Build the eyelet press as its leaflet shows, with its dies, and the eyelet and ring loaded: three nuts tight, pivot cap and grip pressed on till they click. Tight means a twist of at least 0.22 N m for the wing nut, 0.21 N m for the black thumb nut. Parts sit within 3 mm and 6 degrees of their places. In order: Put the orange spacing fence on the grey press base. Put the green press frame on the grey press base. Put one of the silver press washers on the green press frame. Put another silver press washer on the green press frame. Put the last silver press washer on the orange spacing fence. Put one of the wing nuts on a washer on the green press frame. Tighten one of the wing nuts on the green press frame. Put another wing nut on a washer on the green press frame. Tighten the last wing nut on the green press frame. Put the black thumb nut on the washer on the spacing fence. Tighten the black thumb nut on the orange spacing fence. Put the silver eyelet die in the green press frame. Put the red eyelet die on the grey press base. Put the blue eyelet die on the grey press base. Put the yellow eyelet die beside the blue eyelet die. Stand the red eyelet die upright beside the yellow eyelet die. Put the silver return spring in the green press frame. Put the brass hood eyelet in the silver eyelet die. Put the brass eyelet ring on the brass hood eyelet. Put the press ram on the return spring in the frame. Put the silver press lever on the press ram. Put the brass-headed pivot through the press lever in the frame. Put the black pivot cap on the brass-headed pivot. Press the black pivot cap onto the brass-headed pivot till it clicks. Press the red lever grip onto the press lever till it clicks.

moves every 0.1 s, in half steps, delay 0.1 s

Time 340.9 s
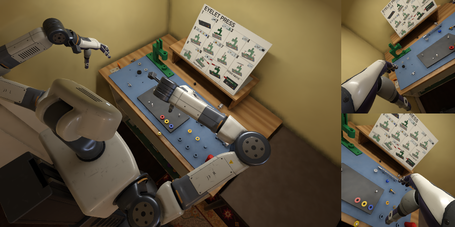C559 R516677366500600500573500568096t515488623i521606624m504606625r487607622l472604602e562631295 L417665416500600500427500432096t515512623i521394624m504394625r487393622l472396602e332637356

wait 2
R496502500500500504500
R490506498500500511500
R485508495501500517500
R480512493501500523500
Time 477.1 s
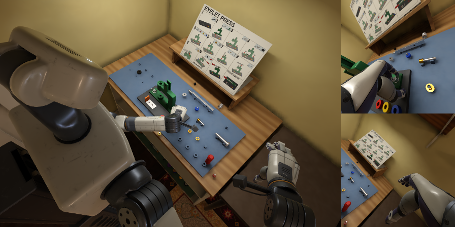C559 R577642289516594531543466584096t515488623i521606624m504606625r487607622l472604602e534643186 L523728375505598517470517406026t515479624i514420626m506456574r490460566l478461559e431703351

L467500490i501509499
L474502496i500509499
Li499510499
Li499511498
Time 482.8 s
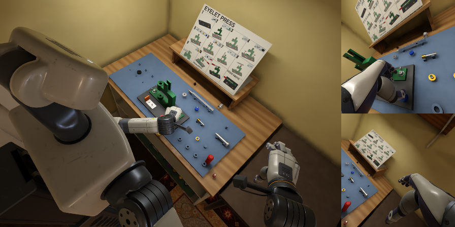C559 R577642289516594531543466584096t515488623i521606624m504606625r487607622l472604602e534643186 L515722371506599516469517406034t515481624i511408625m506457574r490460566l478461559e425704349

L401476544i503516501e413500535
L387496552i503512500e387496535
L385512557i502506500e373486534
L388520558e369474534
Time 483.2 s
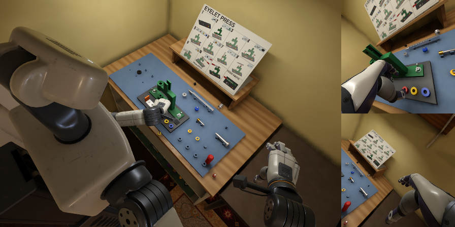C559 R577642289516594531543466584096t515488623i521606624m504606625r487607622l472604602e534643186 L498716378506598516470517406027t515481624i514422625m506457574r490460566l478461559e410704355

L393524565e370460536
L398522576e374448541
L409516587498504501500e383436552
L420508599496512502500e395422564
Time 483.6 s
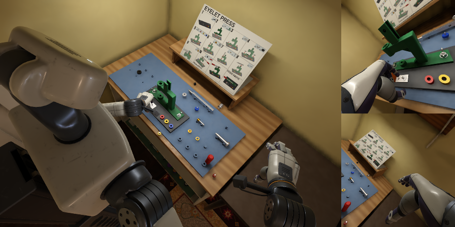C559 R577642289516594531543465584096t515488623i521606624m504606625r487607622l472604602e534643186 L477720391506598516470517406026t515481624i515425626m506457574r490460566l478461559e385696362

L433502609494518502500e407408577
L445496617494522502500
L458492622493524505500
L469488626492528506500
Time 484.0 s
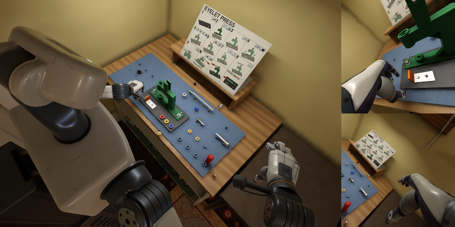C559 R577642289516594531543465584096t515488623i521606624m504606625r487607622l472604602e534643186 L462721411506599512459514410026t515481624i515425626m506457574r490460566l478461559e366679376

L480484628492528506500
L488482629491528504500
L491486628493528503500
L492490629493528505500
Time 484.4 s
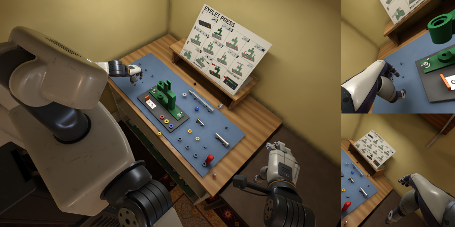C559 R577642289516594531543466584096t515488623i521606624m504606625r487607622l472604602e534643186 L458718436504600506442507419026t515481624i515425626m506457574r490460566l478461559e361660392

L493504622495524504500
L494522613495520504500
L495542585497516503500
L498550551496510502500
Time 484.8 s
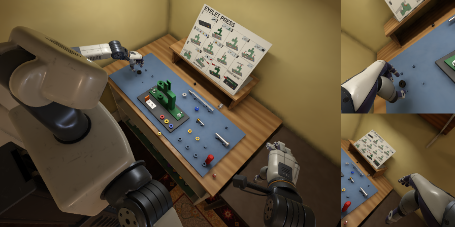C559 R577642289516594531543466584096t515488623i521606624m504606625r487607622l472604602e534643186 L456718460501600501430502429026t515481624i515425626m506457574r490460566l478461559e368655401

L499544518498506501500
L499524503
hold
hold
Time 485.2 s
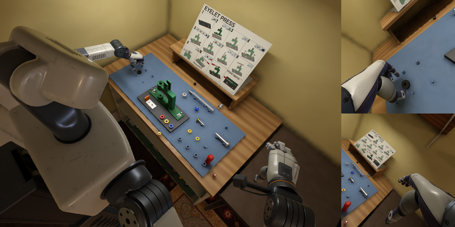C559 R577642289516594531543466584096t515488623i521606624m504606625r487607622l472604602e534643186 L455726467500600500426500433026t515481624i515425626m506457574r490460566l478461559e373659402

hold
L502516499
L504530500
L504538498
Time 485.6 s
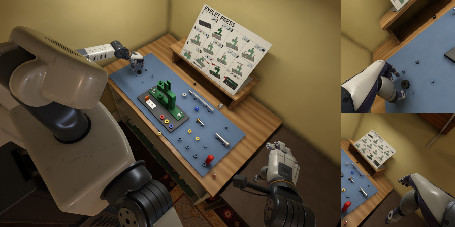C559 R577642289516594531543466584096t515488623i521606624m504606625r487607622l472604602e534643186 L455728467500600500426500433026t515481624i515425626m506457574r490460566l478461559e374660402

L502536499
L500530500
L500522500
L500510500
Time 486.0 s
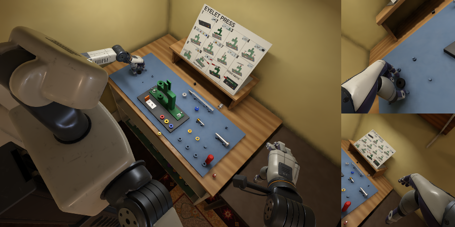C559 R577642289516594531543466584096t515488623i521606624m504606625r487607622l472604602e534643186 L456734467500600500426500433026t515481624i515425626m506457574r490460566l478461559e376664401

hold
L499504498501500502500
Lt500501500
hold
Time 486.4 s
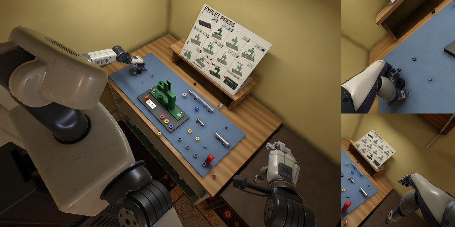C559 R577642289516594531543466584096t515488623i521606624m504606625r487607622l472604602e534643186 L456735467500600501426501433025t515481624i515425626m506457574r490460566l478461559e376664400

hold
Lt500496500i500505500
hold
Lt500496500i500506500
Lt500496500i500506499
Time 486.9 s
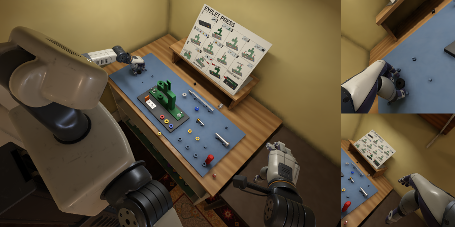C559 R577642289516594531543466584096t515488623i521606624m504606625r487607622l472604602e534643186 L456735467500600501426501433022t515478624i515426626m506457574r490460566l478461559e376664400

Lt500496500i500507499
Lt500496500i500507499
Lt500496500i500505500
Lt500496500i500504500
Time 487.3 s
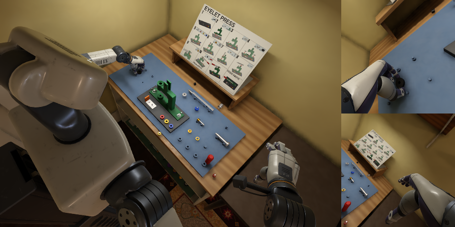C559 R577642289516594531543466584096t515488623i521606624m504606625r487607622l472604602e534643186 L456735467500600501426500433017t515475624i515431625m506457574r490460566l478461559e376664400

Lt500495500i500499500
Lt500497499i500504499
Lt501491498i502509498m500500498r500500498l501500499
Lt501487496i502515496m500500497r500500497l501500497
L500492500t501487496i502515496m500500497
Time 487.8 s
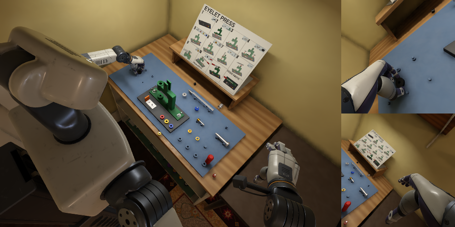C559 R577642289516594531543466584096t515488623i521606624m504606625r487607622l472604602e534643186 L456735467500600501426500433014t515473624i515432625m506456573r490460565l479461558e376664400

L499470498t501487497i502515496m500500497r500500497
L494444485t501487497m500500497r500500497l501499498
L485426461m500500497l501499498
L474436428m500500497r500500497l500500498
